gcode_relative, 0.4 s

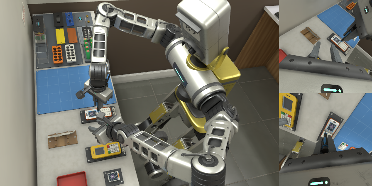R 420 -72 111, 0 0 -100, 58 -81 0, 16. L 461 42 139, 37 -67 -64, -88 -48 0, 34. Base. Camera 572 534 1006, -30 -54 -78, -93 34 12

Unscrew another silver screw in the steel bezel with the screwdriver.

T1 G91 G1 X-0.5 Y1.8 Z0.5 A-0.2 B0.2 C-48.9 S0.3
